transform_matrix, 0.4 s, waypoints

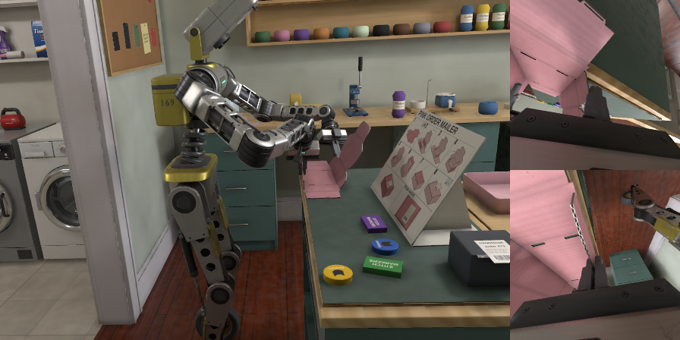R 378 -53 913, 0 44 -90, -100 -1 0, 3. L 527 125 902, 16 -64 -75, 92 37 -12, 0. Base. Camera 323 -1507 1375, -7 95 -30, 100 6 -5
right matrix: 0.009 -1.000 -0.004 0.378 -0.898 -0.010 0.440 -0.053 -0.440 0.000 -0.898 0.913; gripper: 0.003
left matrix: -0.360 0.919 0.160 0.527 0.672 0.374 -0.639 0.125 -0.647 -0.122 -0.752 0.902; gripper: 0.000
base: 0.000 0.000 0.000

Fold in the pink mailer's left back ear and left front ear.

right matrix: 0.005 -1.000 -0.006 0.377 -0.898 -0.007 0.440 -0.053 -0.440 0.003 -0.898 0.910; gripper: 0.000
left matrix: -0.227 0.907 0.354 0.481 0.815 0.376 -0.441 0.114 -0.533 0.189 -0.825 0.919
